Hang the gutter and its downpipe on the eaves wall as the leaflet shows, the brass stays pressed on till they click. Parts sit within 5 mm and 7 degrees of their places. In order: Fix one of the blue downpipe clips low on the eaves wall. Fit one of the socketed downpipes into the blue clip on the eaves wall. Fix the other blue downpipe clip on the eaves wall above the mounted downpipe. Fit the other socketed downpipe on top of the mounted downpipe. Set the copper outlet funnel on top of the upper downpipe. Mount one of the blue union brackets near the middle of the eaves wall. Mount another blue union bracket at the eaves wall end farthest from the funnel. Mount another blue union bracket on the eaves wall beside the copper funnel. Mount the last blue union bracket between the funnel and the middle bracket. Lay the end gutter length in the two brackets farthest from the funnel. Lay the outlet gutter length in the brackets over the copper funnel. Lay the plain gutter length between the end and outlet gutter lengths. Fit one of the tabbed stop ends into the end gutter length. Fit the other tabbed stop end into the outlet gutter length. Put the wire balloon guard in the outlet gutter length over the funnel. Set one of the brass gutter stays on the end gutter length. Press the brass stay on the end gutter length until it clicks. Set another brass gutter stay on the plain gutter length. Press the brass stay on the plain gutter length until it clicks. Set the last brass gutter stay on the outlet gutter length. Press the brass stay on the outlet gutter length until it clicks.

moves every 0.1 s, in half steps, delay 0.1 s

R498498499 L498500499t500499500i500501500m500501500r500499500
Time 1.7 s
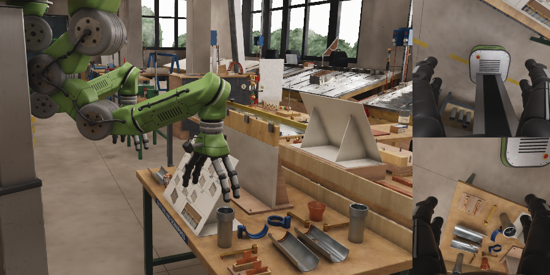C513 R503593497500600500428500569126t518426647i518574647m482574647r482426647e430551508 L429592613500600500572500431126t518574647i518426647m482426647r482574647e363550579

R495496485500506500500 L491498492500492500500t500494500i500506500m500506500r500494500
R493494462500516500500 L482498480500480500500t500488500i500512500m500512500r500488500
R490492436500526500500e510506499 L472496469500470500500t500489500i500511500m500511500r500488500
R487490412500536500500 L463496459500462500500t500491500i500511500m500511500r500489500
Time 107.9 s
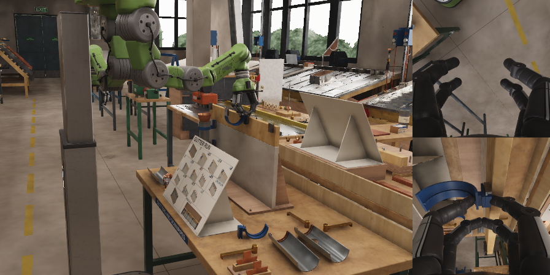C513 R543572671513598483592495539020t518484646i518520646m482505641r482496641e481533631 L355578772500600500402500521065t519541646i518459646m482460647r482541647e390543709

hold
R496506495498498501500t500525488i500460477m500475484r500525484
Rt500506498i500489497m500493497r500507497
Rt500499500i500500501m500501500r500499500
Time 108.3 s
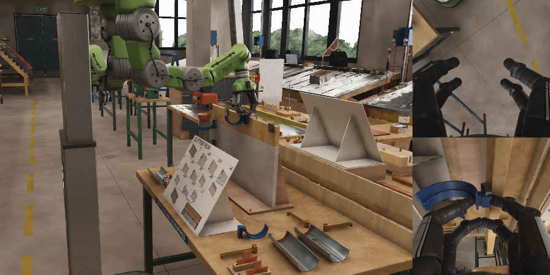C513 R543572671513598483592495540021t518483646i518520646m482505641r482496641e480533631 L355578772500600500402500521065t519541646i518459646m482460647r482541647e390543709

R496504495t500499500i500501501
Rt500499499i500501500m500501499r500499499
R499504496t500498500i500501500m500501500r500499500
R499502496t500493500i500506500m500510502r500489502
R497496497t500491501i500509501m500515504r500484504
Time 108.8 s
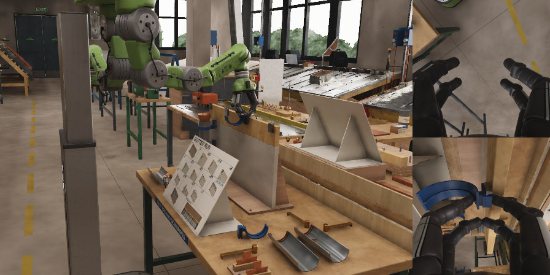C513 R542572671513598483591495540026t518481646i518523646m482508641r482493641e480533631 L355578772500600500402500521065t519541646i518459646m482460647r482541647e390543709

R497476497i500510500m500516504r500484504
R501454496t500497500i500507500m500511503r500488503
R509444487501492502500i500500501m500507502
R517448472499482504500i500496500r500496501
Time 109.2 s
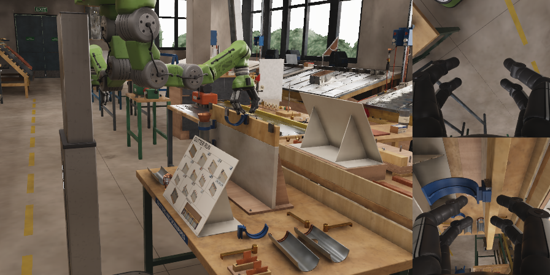C513 R542567671513598482591495540044t518472647i518532646m482524645r482477646e481530632 L355578772500600500402500521065t519541646i518459646m482460647r482541647e390543709

R531460449500466506500
R546474428499452511500
R554484415500442513500i500499500m500501500r500499500
R558490408501438510500
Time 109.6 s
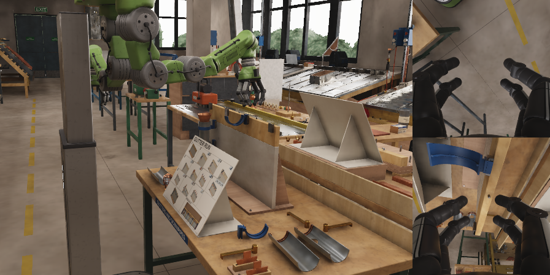C513 R549559661512598485579500561040t518473646i518528646m482527647r482473646e484523627 L355578772500600499402500521065t519541646i518459646m482460647r482541647e390543709

R555494404501436510500
R548498402499436511500
R541508400501440510500
R533518399501442510500
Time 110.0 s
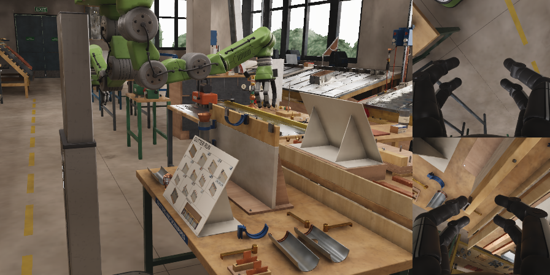C513 R561558641509599491541505591040t518473646i518528646m482528647r482472646e489520616 L355578772500600500402500521065t519541646i518459646m482460647r482541647e390543709

R522528398500446508500
R514534398500450508500
R505542398503454510500
R500544400503456510500
